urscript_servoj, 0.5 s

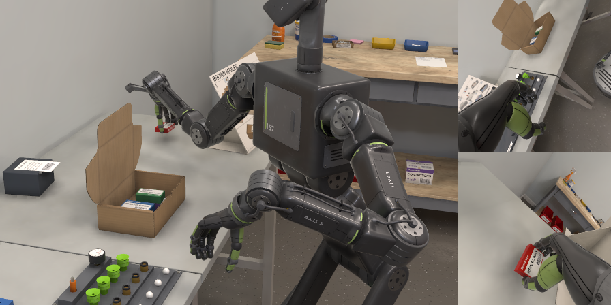R joints 7 42 74 74 -30 -95 49, 60 -788 902, -6 3 -100, -71 -70 2, 65, tips 15 9 125, 21 91 128, 4 88 126, -12 87 122, -28 89 109. L joints 29 58 -19 114 89 -79 -48, 422 249 977, 18 2 -98, -19 98 -2, 52, tips 15 -13 124, 21 -81 125, 4 -80 125, -12 -81 121, -28 -83 109. Torso joints 451. Base. Camera 1034 1321 1704, -47 -80 -36, -86 50 1
servoj([0.1168, 0.7267, 1.2921, 1.2877, -0.5180, -1.6665, 0.8488]) # right
rq_move(82) # right
set_thumb([0.015, 0.009, 0.125]) # right
set_index([0.021, 0.091, 0.128]) # right
set_middle([0.004, 0.088, 0.126]) # right
set_ring([-0.012, 0.087, 0.122]) # right
set_little([-0.028, 0.089, 0.109]) # right
servoj([0.5043, 1.0105, -0.3376, 1.9830, 1.5510, -1.3735, -0.8309]) # left
rq_move(117) # left
set_thumb([0.015, -0.013, 0.124]) # left
set_index([0.021, -0.081, 0.125]) # left
set_middle([0.004, -0.080, 0.125]) # left
set_ring([-0.012, -0.081, 0.121]) # left
set_little([-0.028, -0.083, 0.109]) # left
set_torso([0.451])
set_base([0.000, 0.000, 0.0000])

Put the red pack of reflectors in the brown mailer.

servoj([0.1182, 0.6432, 1.1783, 1.4749, -0.3721, -1.6570, 0.6420]) # right
rq_move(121) # right
set_thumb([0.014, 0.029, 0.123]) # right
set_index([0.021, 0.089, 0.128]) # right
set_middle([0.004, 0.072, 0.123]) # right
set_ring([-0.013, 0.084, 0.122]) # right
set_little([-0.027, 0.089, 0.109]) # right
servoj([0.5075, 1.0112, -0.3364, 1.9840, 1.5537, -1.3761, -0.8286]) # left
rq_move(116) # left
set_little([-0.028, -0.082, 0.109]) # left
set_torso([0.450])
set_base([0.000, 0.000, -0.0002])
